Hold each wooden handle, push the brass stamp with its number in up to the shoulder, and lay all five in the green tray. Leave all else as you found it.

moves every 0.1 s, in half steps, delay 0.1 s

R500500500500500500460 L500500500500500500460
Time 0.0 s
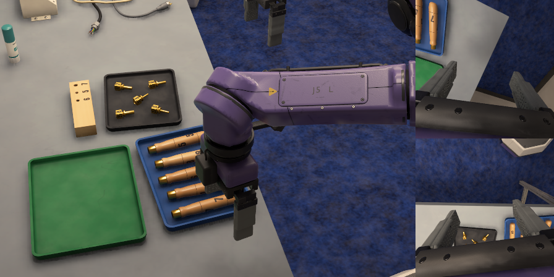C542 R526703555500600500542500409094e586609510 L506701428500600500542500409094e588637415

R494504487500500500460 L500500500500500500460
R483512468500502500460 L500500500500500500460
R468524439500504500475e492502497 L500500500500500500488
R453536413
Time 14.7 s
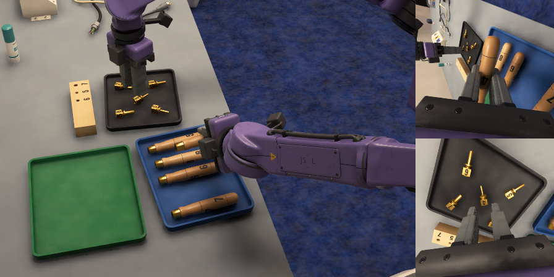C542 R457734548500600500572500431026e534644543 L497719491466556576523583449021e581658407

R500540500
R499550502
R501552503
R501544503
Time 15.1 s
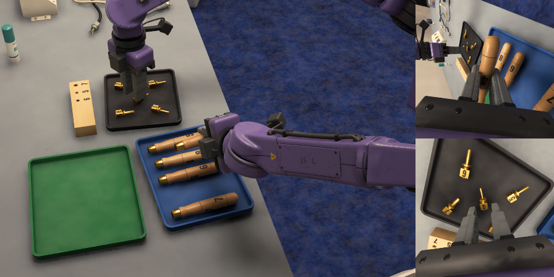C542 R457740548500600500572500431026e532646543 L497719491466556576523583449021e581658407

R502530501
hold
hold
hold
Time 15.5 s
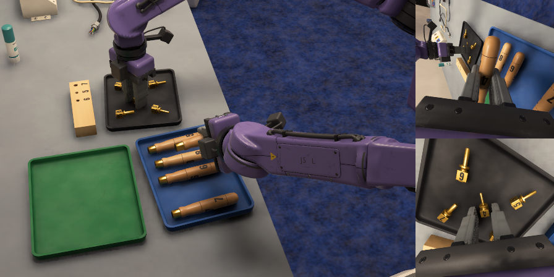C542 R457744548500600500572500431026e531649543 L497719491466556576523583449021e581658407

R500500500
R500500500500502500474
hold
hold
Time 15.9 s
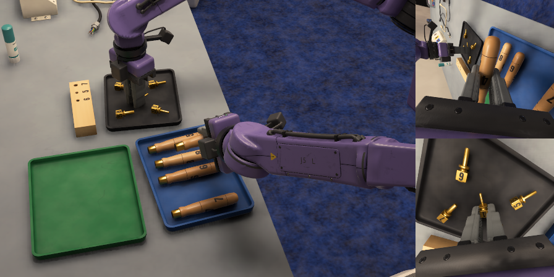C542 R457745548500600500572500430013e531650543 L497719491466556576523583449021e581658407

R500498500
R500490500
R499472497
R502454485498502499500
R505438463497504498500
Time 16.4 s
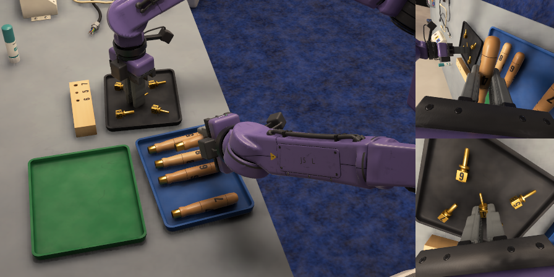C542 R457744548500600500571500430013e531649543 L497719491466556576523583449021e581658407

R511436431494510494500e513466468
R516442396491514492500
R519452370490518489500
R521458352488520490500
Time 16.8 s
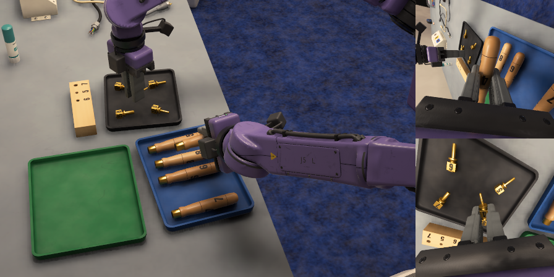C542 R458735540502600498569497427013e533644540 L497719491466556576523583449021e581658407

R521462345488522490500
R522462343486522489500
R523464341486522489500
R523464341485522490500
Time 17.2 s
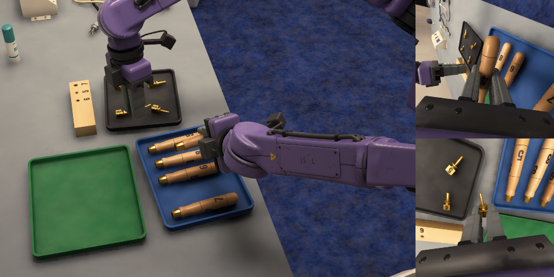C542 R461728518506599491560489421013e535641531 L497719491466556576523583449021e581658407

R523464341485524490500
R523462341484524492500
R526466355485522490500
R534470377485518493500
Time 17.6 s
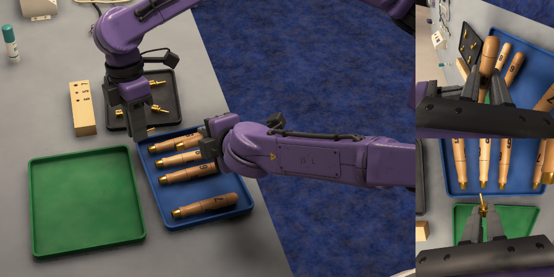C542 R465723494510598483549480415013e536641523 L497719491466556576523583449021e581658407

R540478412489514495500
R542484449492510497500
R537490479
hold
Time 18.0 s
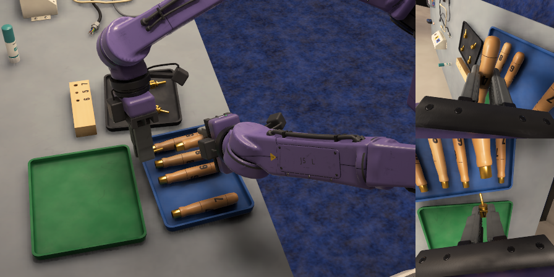C542 R470719477511596476541474413013e539639518 L497719491466556576523583449021e581658407

hold
hold
hold
hold
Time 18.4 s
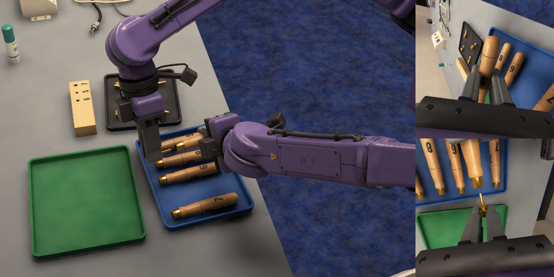C542 R473719477511596475540473412013e540636518 L497719491466556576523583449021e581658407

hold
R503498502
R507498504
R510498506
R515500507
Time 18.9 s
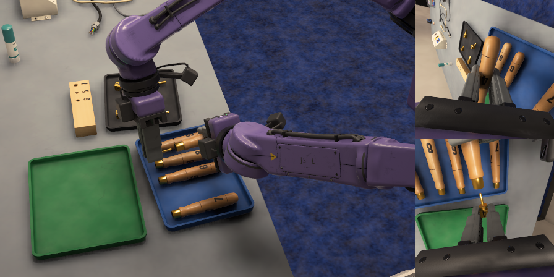C542 R473718477511596475540473412013e540636518 L497719491466556576523583449021e581658407

R515500507
R515500507 L498498499
R515498507 L495498497
R513498506 L490500496
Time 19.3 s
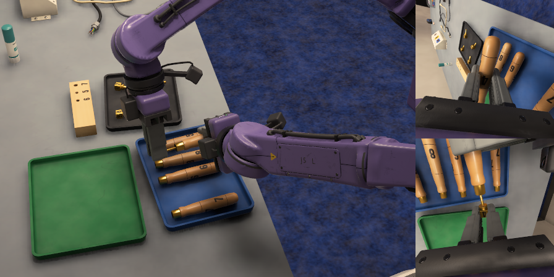C542 R475718478511596475540473412013e542634519 L497719491466556576523583449021e581658407

R515500507e509488496 L487500494
R516500505 L485500493
R517500506 L482498491
R516500505 L485498490
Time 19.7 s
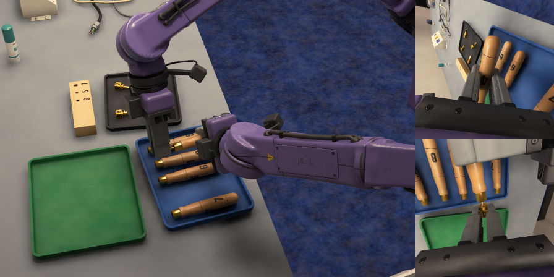C542 R477718479510596475540473412013e543632519 L496719491467556576523583449021e581659408

R516502505 L483498489
R516502505 L483498489499496502500
R516502505
R512502503 L488498490
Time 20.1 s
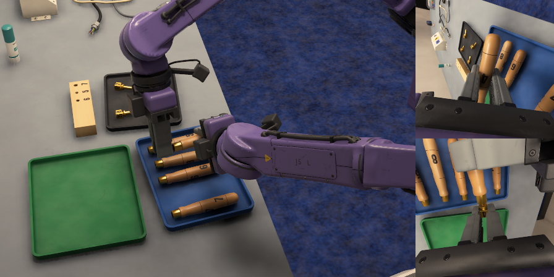C542 R477718479509596474540473412013e544631519 L495719491468556576522583449021e581659408

R506502502 L493496493
R503502499 L497498493
R497502498 L500498496
hold
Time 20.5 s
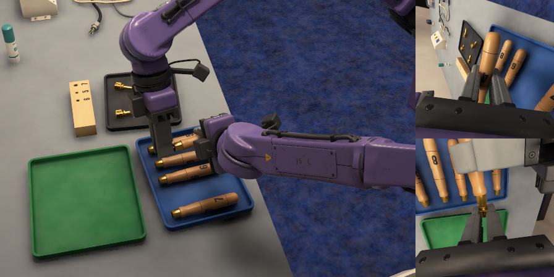C542 R478718479510596475540473412013e544631519 L495719491467556576523583449021e581659408

hold
L503498499
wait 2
L501498498
R502502501 L498500496
R505502503496500500500 L495498497503500502500
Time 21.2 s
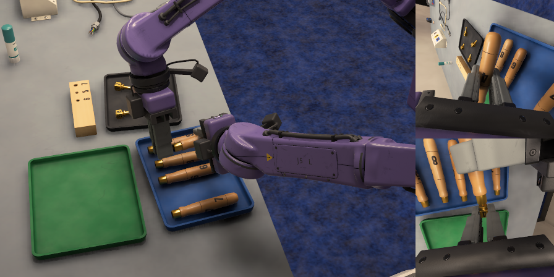C542 R478718479512596475540472412013e543632519 L495719490466556575523583449021e581659408

R510500504485500493500 L493498496515500507500
R511500505474498488500 L490496496526500512500
R512500503466498483500 L487494494535498515500
R512502503472498484500 L487496491530498512500
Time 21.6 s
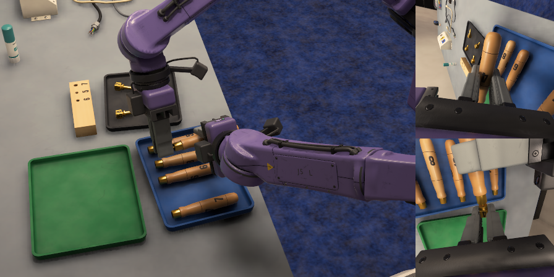C542 R478718479513594467539465415013e543631522 L495719491465549580519587455021e581662406

R511502502491498492500 L486498489510496504500
R511502502513498501500 L488498490487496494500
R511500505530498509500 L489500488471496489500
R511500505533500512500 L490500489468496487500
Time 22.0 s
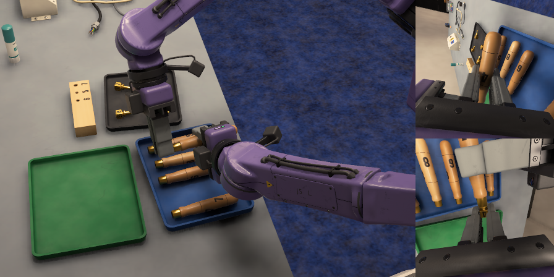C542 R478718479516591462538459417013e541633527 L494719491464544582518590460021e581669402

R511500505525500509500 L489500488475496491500
R508502503 L488498490
R504502500 L491498492
R503502499 L494498494
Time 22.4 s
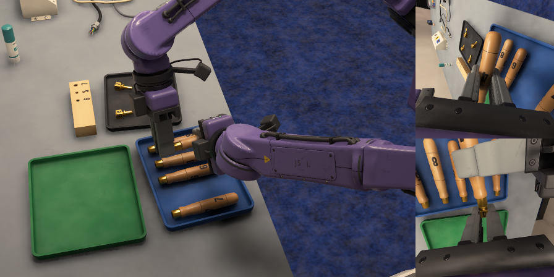C542 R478718479510596474540472413013e544630521 L494719491467556576522583449021e580660408

R498502499 L500498496
R497502498 L502498497
L504498498
hold
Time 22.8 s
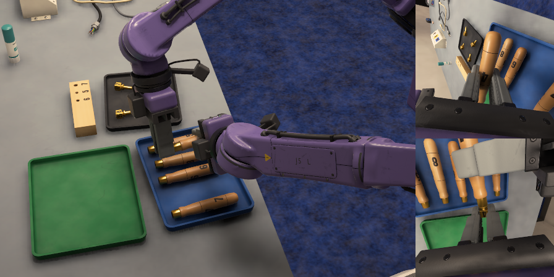C542 R478718479512596475540472412013e544631520 L494719490466556575523583449021e581659409

hold
hold
L500500500
hold
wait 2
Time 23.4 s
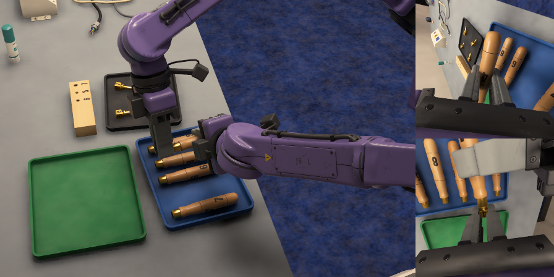C542 R478718479512596475539472412013e543631520 L494719490465556575523583449021e581659408

hold
L500500500
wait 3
R504500500 L503498499500500500513
R508500503
R506502506500498500500 L507494493
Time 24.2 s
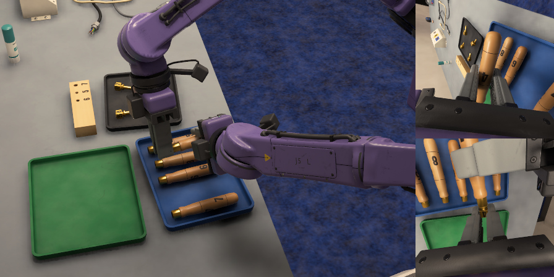C542 R478719479511596475540472412013e543631520 L494719490465556575523583449034e581659409

R502504508500496500500 L511488483
R495506508502488501500 L510478462503500502500
R492508505503480502500 L508470439508500503508
R491508499505468503500 L501468410515500507500
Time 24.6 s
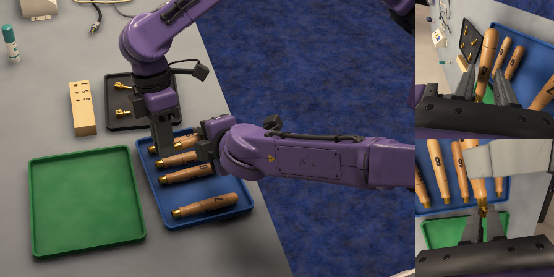C542 R478719480512596475543473414013e543631520 L495717487465556575523583449042e582657406

R492508495505458503500 L491468388521500508500
R491508492507450504500 L484476373526502512500
R488508492507446504500 L479482370527502513500
R489508491507446504500 L477492383526500512500
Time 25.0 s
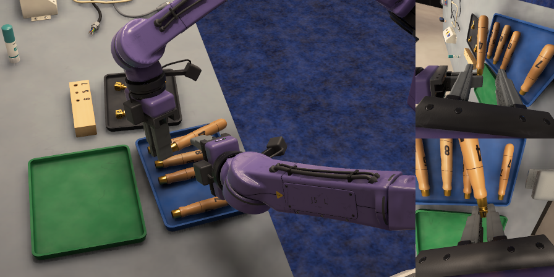C542 R477720480515597481560476424013e541635519 L494713471463546581519589458042e586660393

R489508491506444506500 L480496404522500510500
R489506491505444508500 L488500438
R488506492505444508500
R490506494505446508500 L499500487
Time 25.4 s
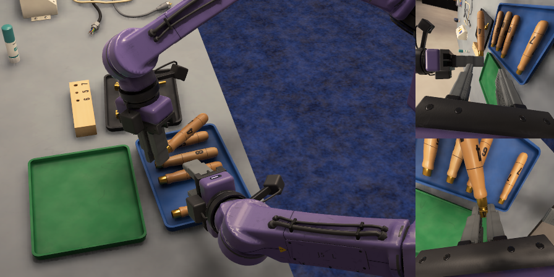C542 R475722478516598489581480445013e539639517 L491712457461535585514594468042e589669384

R490506494505446508500
R489508491504446509500
R489506491504446509500
R490508489502444508500
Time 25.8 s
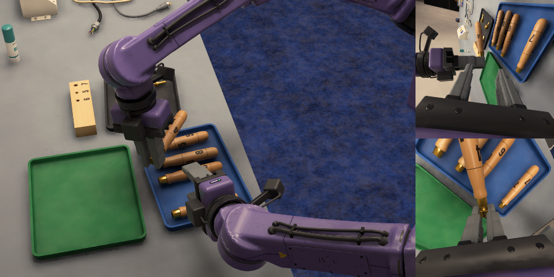C542 R473723477514599495594485469013e537643515 L491712456461534585514594469042e590670384

R490506489502444508500
R489506491502444508500
R488506492501446510500
R488506490499446509500
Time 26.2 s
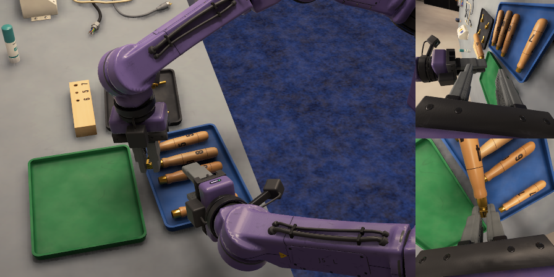C542 R471724476511599500599489498013e537645513 L491712456461534585514594469042e590670384

R488506490499446509500
R488506490499444509500
R489508491497444508500
R489506491497444508500
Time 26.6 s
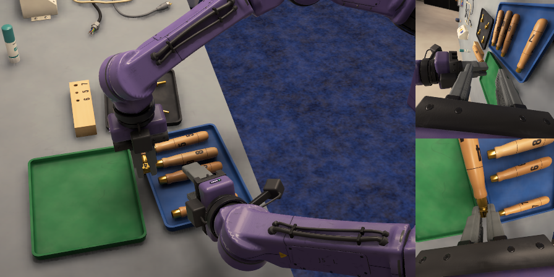C542 R470725474506600502596494527013e537646513 L491712456461534585514594469042e590670384

R489508491496446510500
R489506491496446510500
R489506491495446508500
R489506491496444507500
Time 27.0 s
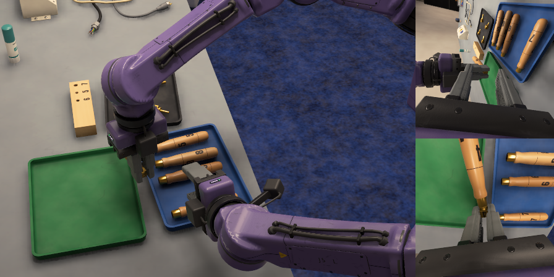C542 R468726473501600501584499553013e536646513 L491712456461534585514594469042e589670384

R489506488494444506500
R488508490494444506500
R488506490493446507500
R489506491494446506500
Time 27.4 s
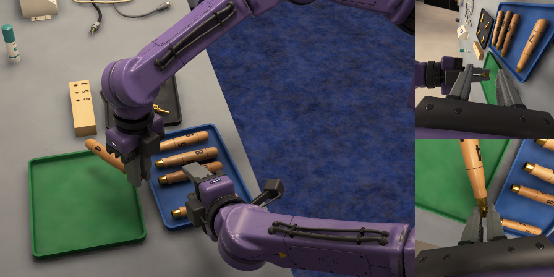C542 R466727471498600498565503576013e535647515 L491712456461534585514594469042e589670384

R490506489492446505500
R490506489492444505500
R488506490491444504500
R489508491491444504500
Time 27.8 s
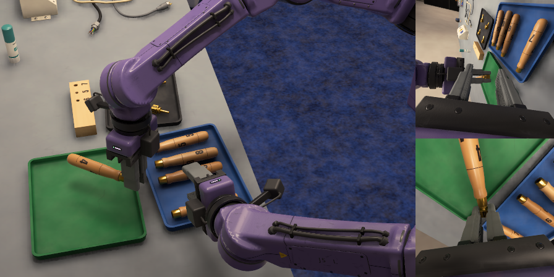C542 R464728470497600493540507591013e534649517 L491712456461534585514594469042e590670384

R488506490491446504500
R489506491492446502500
R489506491492446502500
R489508491492446502500
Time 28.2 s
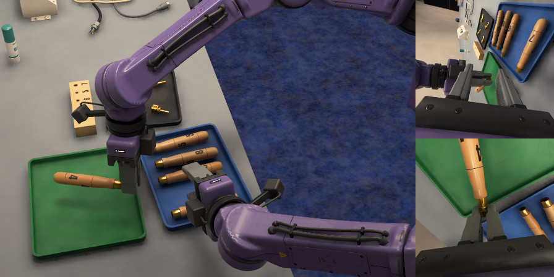C542 R463730468499599488512512598013e532653518 L491712456461534585514594469042e590670384

R489512491492448502500
R491522492493456500500
R493532493494464498500
R496548495496478500500
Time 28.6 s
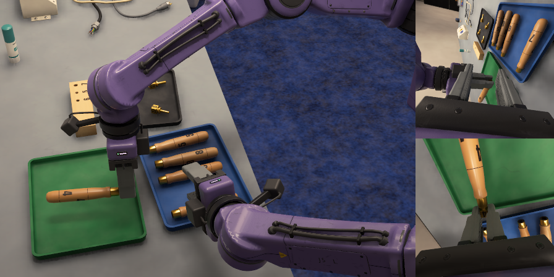C542 R461732467502599484486516598013e530658518 L491712456461534585514594469042e590670384

R498558496
R500560500
R500550500
R500534500
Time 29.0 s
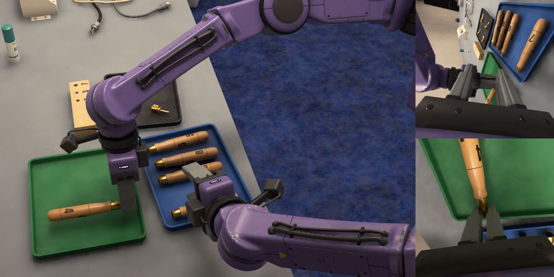C542 R461740466504598483479518596013e529665517 L491712456461534585514594469042e590670384

hold
hold
R500500500500498500500
hold
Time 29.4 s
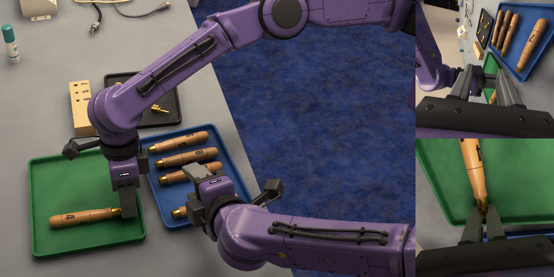C542 R461743466503598483479518596013e529668516 L491712456461534585514594469042e590670384

hold
R500500500
hold
R500500500500500500510
R500500500500500500507
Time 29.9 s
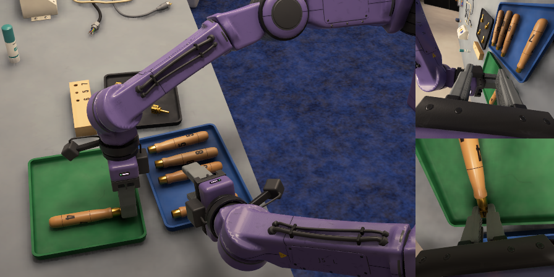C542 R461743466504598483478518596013e529668516 L491712456461534585514594469042e589670384

hold
hold
R502498501
R502486501
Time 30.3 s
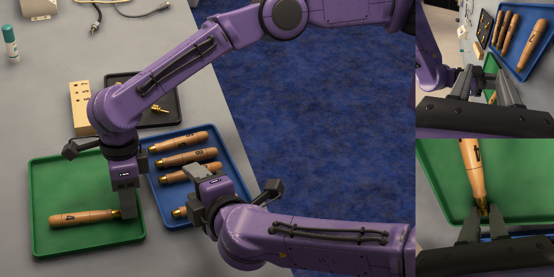C542 R461743466504598483478518596020e529668516 L491712456461534585514594469042e589670384

R503470502502500501500
R511454512503498502500
R523446527506496502514
R544450550511494502500
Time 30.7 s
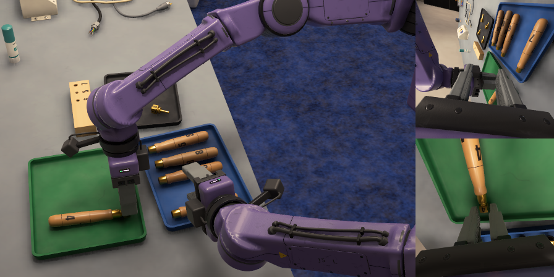C542 R461740466504599483478517596020e529665517 L491712456461534585514594469042e589670384

R561458568515490502500
R576474585518488505500
R580488589521486504500
R576498582518488505500e534416548
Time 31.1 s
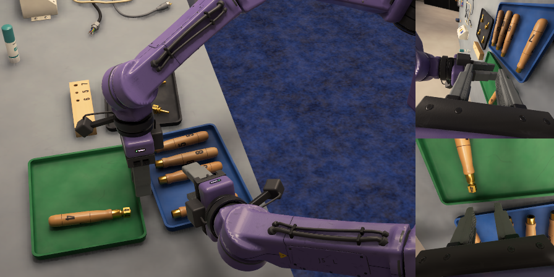C542 R468734475502599490474511596034e531650526 L491712456461534586514594469042e589670384

R564504567517490504500
R543504544
R523504524507496500500
hold
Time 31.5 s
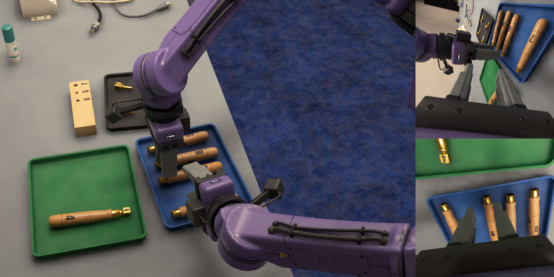C542 R479733486499600498468501595034e536638533 L491712456461534586514594469042e589670384

hold
hold
hold
R502510501 L498500506
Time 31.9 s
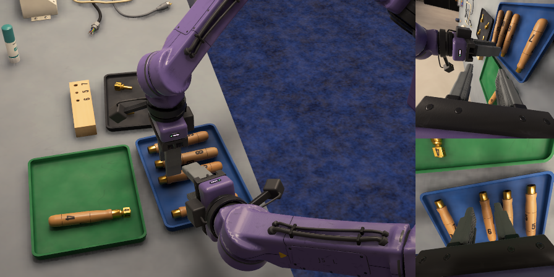C542 R480734487500600500468500595034e537638533 L491712456461534585514594469042e589670384

R502522501 L494502513
R502540504 L493504519
R501550503 L490506522
R502552504 L490506522
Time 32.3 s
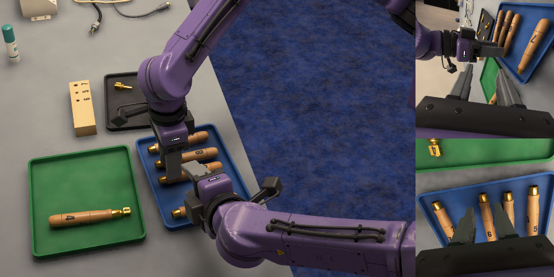C542 R480737487500600500468500595034e536639533 L490712458461534585514594469042e589670385

R502544501 L490506522
R502530501 L492506521
R502516501500500500466 L492506521
L492506521
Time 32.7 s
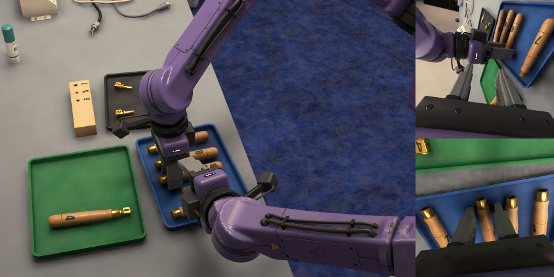C542 R480744488500600500468500595034e534642532 L489713461461534585514594469042e587671388

L490504520
L493502515
hold
hold
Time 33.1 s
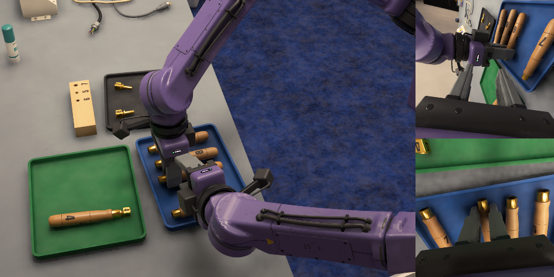C542 R480744488500600500468500595019e534642531 L488714464461534586514594469042e586672390

L500500500
hold
R500498500
R500484500
R499466497497500501500
R498446489494498498500
R496432476486496496500
